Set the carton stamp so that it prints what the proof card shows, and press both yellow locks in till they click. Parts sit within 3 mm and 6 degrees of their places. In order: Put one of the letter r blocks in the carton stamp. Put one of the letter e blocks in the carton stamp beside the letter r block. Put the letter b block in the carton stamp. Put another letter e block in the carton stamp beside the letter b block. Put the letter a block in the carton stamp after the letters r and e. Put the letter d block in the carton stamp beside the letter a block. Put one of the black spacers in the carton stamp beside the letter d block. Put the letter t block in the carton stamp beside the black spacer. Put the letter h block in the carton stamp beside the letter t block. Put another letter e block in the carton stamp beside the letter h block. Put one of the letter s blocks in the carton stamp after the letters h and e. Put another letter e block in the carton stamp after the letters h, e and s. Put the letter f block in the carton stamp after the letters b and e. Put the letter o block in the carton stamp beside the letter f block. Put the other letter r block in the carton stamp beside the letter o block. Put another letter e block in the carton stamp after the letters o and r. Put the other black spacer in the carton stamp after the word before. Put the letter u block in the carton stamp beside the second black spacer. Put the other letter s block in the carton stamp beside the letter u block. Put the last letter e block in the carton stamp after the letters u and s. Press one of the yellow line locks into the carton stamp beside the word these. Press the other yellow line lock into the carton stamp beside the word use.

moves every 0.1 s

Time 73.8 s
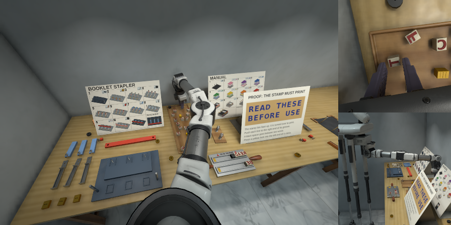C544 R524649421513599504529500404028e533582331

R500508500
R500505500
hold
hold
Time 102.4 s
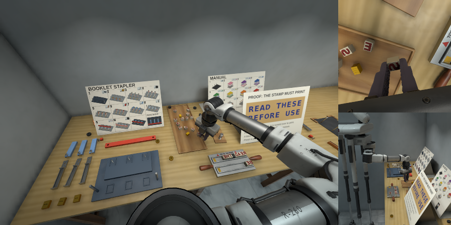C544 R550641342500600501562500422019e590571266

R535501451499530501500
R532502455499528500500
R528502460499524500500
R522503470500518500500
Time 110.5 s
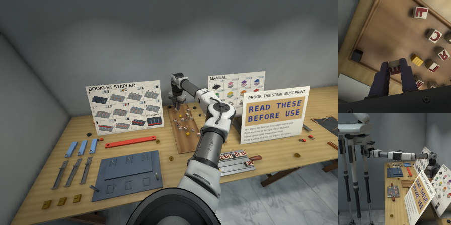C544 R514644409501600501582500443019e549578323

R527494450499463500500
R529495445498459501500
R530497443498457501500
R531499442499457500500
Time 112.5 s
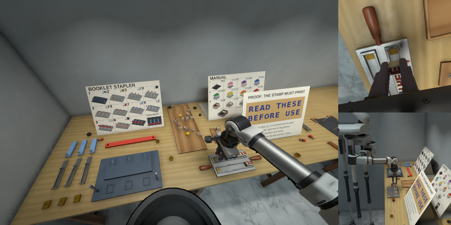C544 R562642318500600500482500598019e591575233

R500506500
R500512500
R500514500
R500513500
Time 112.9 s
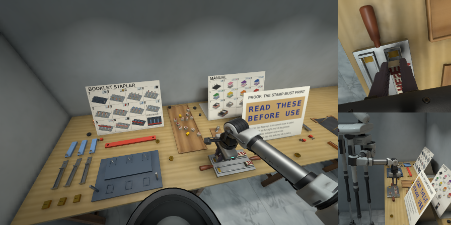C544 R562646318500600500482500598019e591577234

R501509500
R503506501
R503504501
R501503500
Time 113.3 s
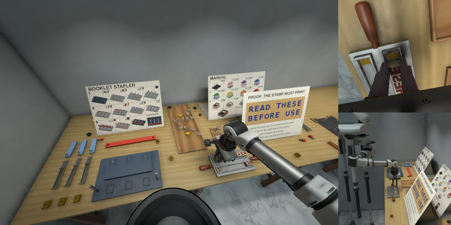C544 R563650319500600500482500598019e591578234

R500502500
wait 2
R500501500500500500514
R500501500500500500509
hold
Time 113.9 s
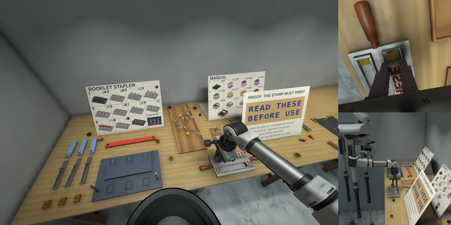C544 R563650319500600501482499598020e591579234

hold
hold
hold
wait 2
R500496500
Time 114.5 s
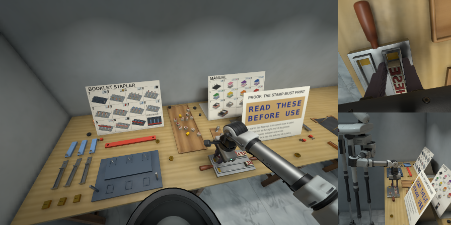C544 R563650319500600500482500598028e591579234

R500491500
R500487500
R499486502
R496490514499498500500
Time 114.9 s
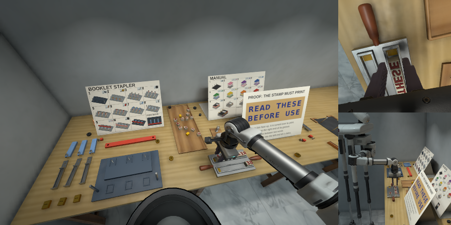C544 R563645320500600500482500598028e591576234

R492494529499496500500
R488497543500494500500
R486498551500493500500
R484499555500493500500
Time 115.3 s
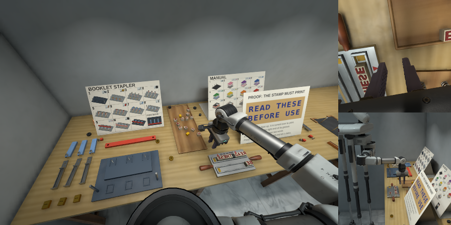C544 R558643338500600499473501596028e592575253

R483500557501493500500
R483500558501492500500e487507557
R484500558501492499500
R484500558500492499500
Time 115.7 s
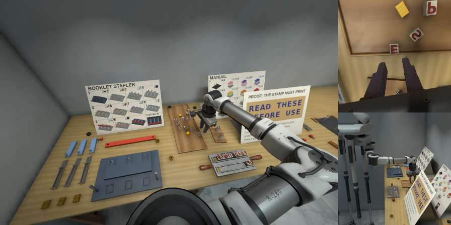C544 R551642360500600500464500593028e586577277

R484500558501492500500
R484501558501492500500
R484501558501492499500
R484501558501492499500
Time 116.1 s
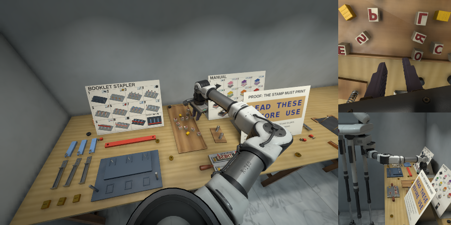C544 R543643388500600499452501588028e574578300

R485502557501492500500
R486503553501493500500
R487504547501494499500
R491505536501495499500
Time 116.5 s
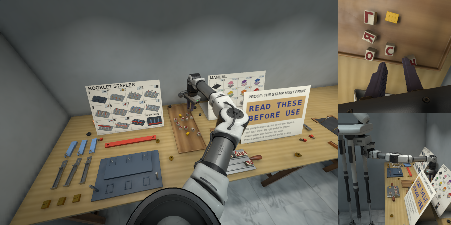C544 R537644409500600499443500582028e555580319

R494505524501496499500
R498503514
R499501508
hold
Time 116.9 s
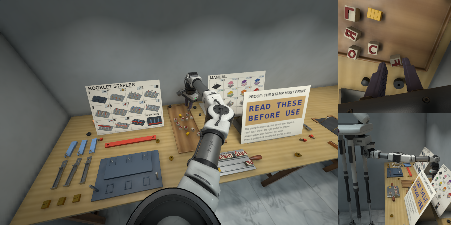C544 R536645414500600500441500581028e546582325

R501501501
hold
hold
R500506500
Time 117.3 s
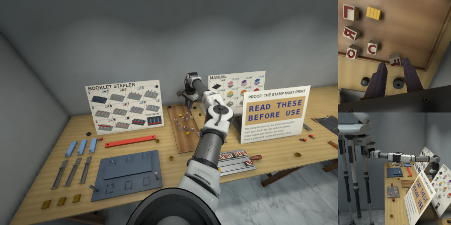C544 R536645414500600500441500581028e546582325

R500512500
R500514500
R500512501
R500508500
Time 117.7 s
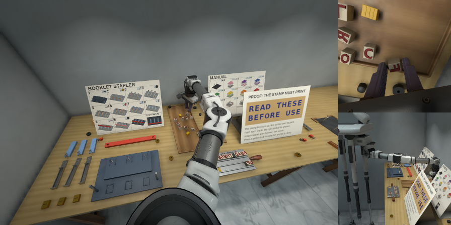C544 R536651415500600500441500581028e545584325

R500505500
hold
hold
R500500500500500500472
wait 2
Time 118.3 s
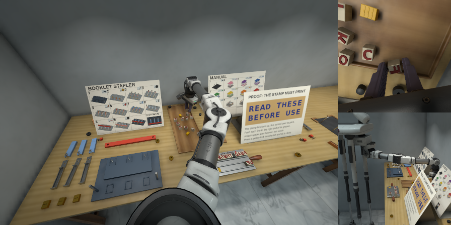C544 R536652415500600500441500581028e545585325

hold
hold
hold
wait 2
R500495500
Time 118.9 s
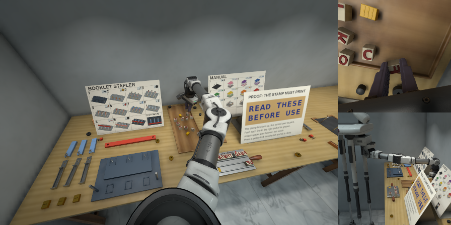C544 R536651415500600500441500581019e545585325

R500489500
R500483500
R501480498
R507481487500502500500
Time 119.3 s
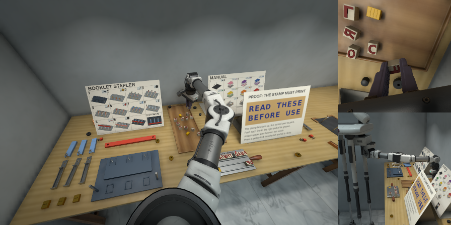C544 R536644414501600500441500581019e546582325

R515485473500504501500
R522484460500505501500
R526480452499506501500
R528479448499507501500
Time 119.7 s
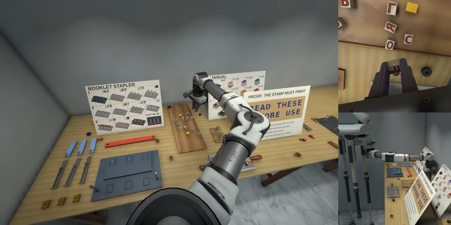C544 R546637396500600501448499586019e565576311

R530480446499507501500
R531482444499507500500
R531484444499507500500e533491446
R530488443499507501500e529495444
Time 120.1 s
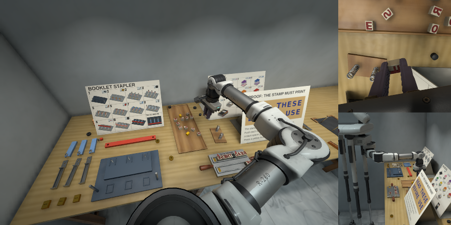C544 R557630376501600501456500590019e581571289

R531493443499507501500e525496441
R532499442499507500500e520499442
R532503443499507500500
R531508443499507500500
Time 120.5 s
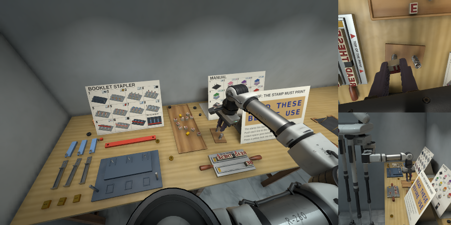C544 R572630349500600500467500594019e590571263

R531512443500507501500
R530516444500507501500
R529518446499506500500
R527519450499506500500
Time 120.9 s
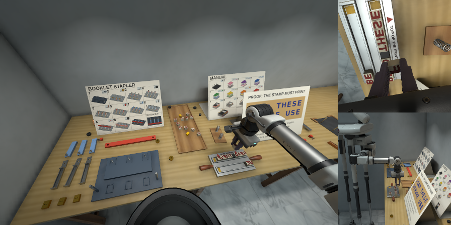C544 R585637325500600500476500597019e592574238

R524517456500506500500
R519513467500504500500
R512509478499503500500
R507505487
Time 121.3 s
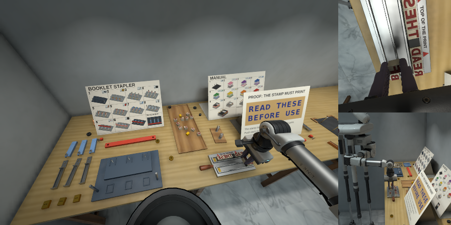C544 R592642312500600500482500598019e589576223

R504503493
hold
hold
hold
R501506500
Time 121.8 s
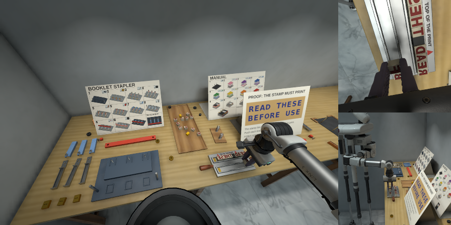C544 R592642311500600500482500598019e589576222

R501512500
R500514500501500500500
R500512500
R501509500
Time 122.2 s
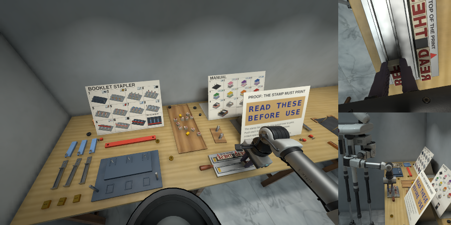C544 R593647311500600500482500598019e589579221

R503506501
R502504501
R501503501
hold
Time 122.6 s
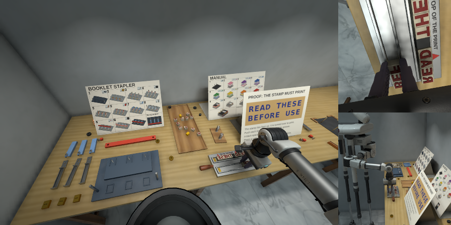C544 R593649311500600500482500598019e589580222

hold
R501501500500500500515
R501501500500500500509
hold
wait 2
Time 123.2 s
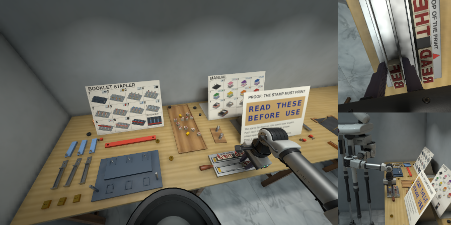C544 R594649311500600500482500598028e589580222

hold
R499500500
hold
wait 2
R500496500
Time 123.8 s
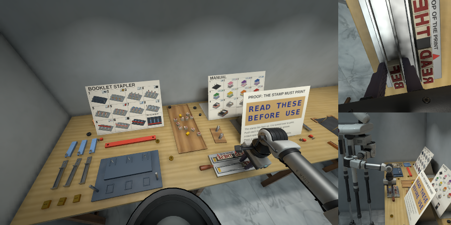C544 R593650311500600500482500598028e589580222

R500491500
R500487500
R499486502500499500500
R493486512500494500500
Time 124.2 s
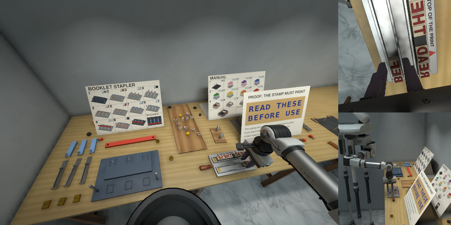C544 R593645312500600500481500598028e589578222

R485487525500488500500e505496522
R477486536500483499500e507497536
R472484543500479500500
R470482548500477500500
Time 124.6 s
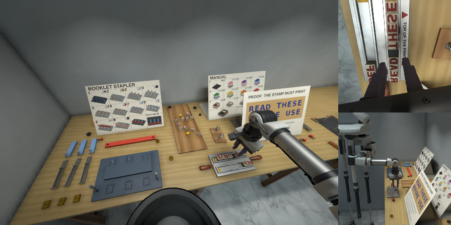C544 R584638326500600500459500591028e592575236

R468486549500477500500
R467488551500476500500
R468492551500476500500
R468497551500476500500
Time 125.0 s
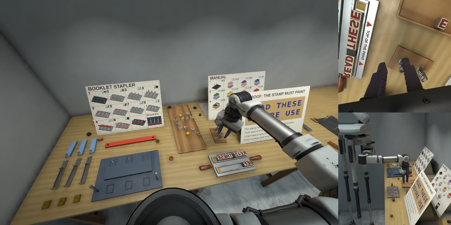C544 R571633347500600500430500571028e591573260

R467502551500476500500
R467508551501476500500
R468512550501476500500
R468515550501476500500
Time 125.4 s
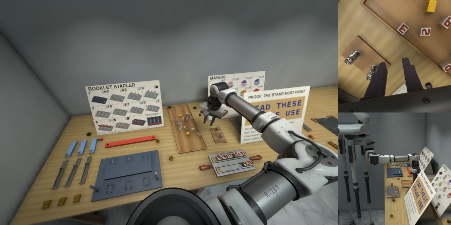C544 R557636369500600500409500542028e584575283

R469517549501477500500
R472518545500478499500
R475516539500481499500
R481513530501485500500
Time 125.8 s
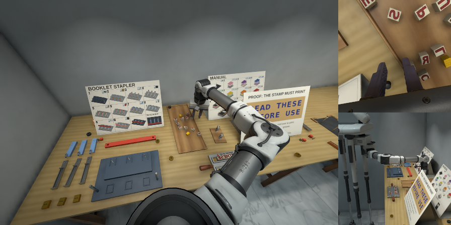C544 R544643388500600499401500511028e572579303

R488509520501490500500
R494505512501494500500
R497503506
R499501502
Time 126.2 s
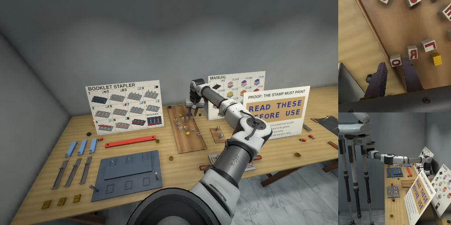C544 R541645394500600500400500500028e567581308

R500500501
hold
hold
R500507500500499500500
R501513500
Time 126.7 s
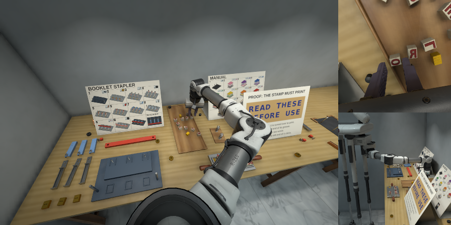C544 R540646395500600500400500500028e567582309

R501514500500499500500
R500511500
R500508499
R500505500
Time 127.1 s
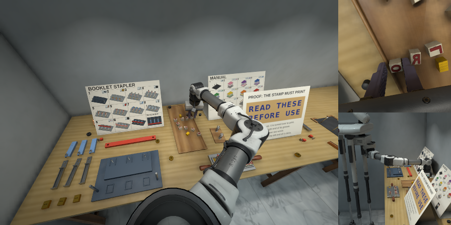C544 R541651395500600500400500499028e567584309

R500502500
hold
R500500500500500500472
hold
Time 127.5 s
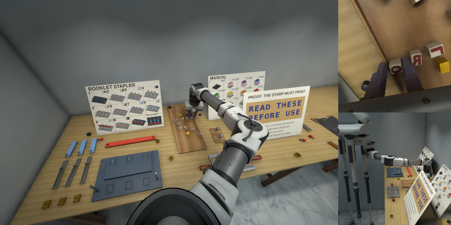C544 R541652395500600500400500499027e567584309

hold
hold
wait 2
R500495499
R500489499
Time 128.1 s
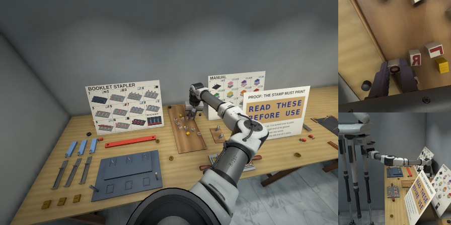C544 R541651394500600500400500499019e567584308

R500483500
R501480499500501500500
R507482489500506500500
R514486476500512500500
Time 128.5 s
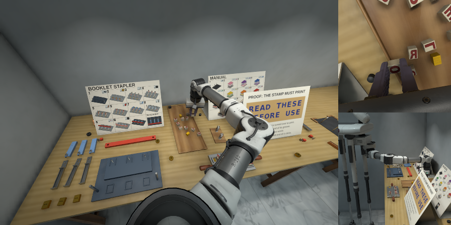C544 R542644392500600500400500502019e569580306

R521487463500518500500
R525486456499521501500e530494457
R528488452499523501500e529495453
R529490450499524500500e527496449
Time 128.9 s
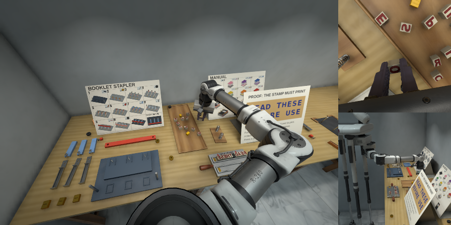C544 R552638375500600501405500531019e581577289

R529492449500524500500e523493449
R529495449500524501500e520496446
R530497448499525501500
R530499448499525500500
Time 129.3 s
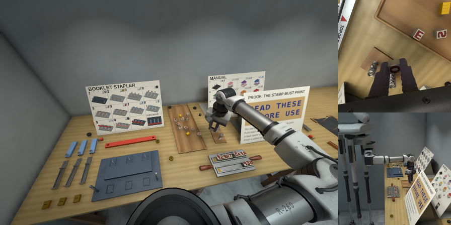C544 R563636356500600501419499559019e590575266

R529501449499524500500
R529502449500524500500
R530505449500524500500
R529507450499524500500
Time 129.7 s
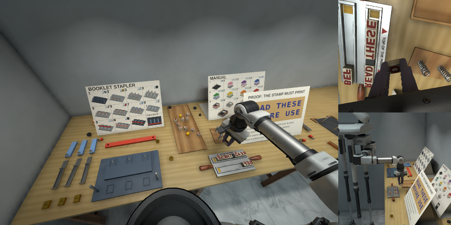C544 R575637334501600501446500584019e592575242

R526509454499522501500
R523511459500519500500
R518510469500515500500
R512507479500510500500
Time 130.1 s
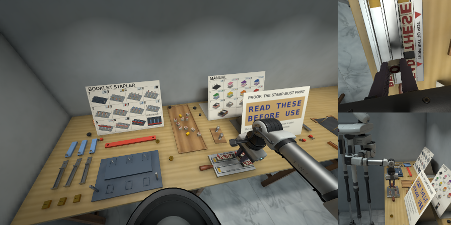C544 R586641315500600500474500597019e589576224

R507504489499506500500
R504502494499503500500
hold
hold
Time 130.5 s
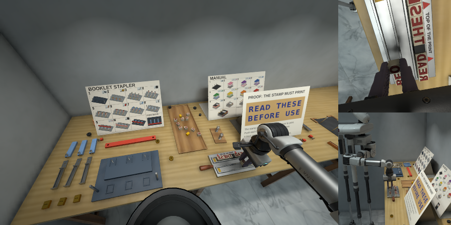C544 R589642310500600500482500598019e589576221

hold
R500506500
R500512500e500509498
R500514500501500500500e500513500
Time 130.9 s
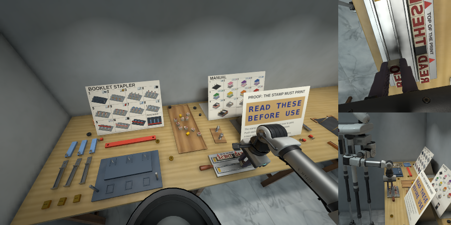C544 R589644310500600500482500598019e589578221

R500512500e500509500
R502508500
R502507500
R502504501
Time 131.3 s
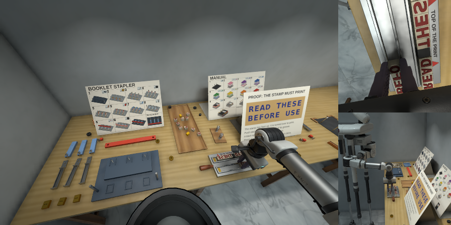C544 R589649310500600500482500598019e589580221

R501503501
R500502500
hold
hold
R500501500500500500514
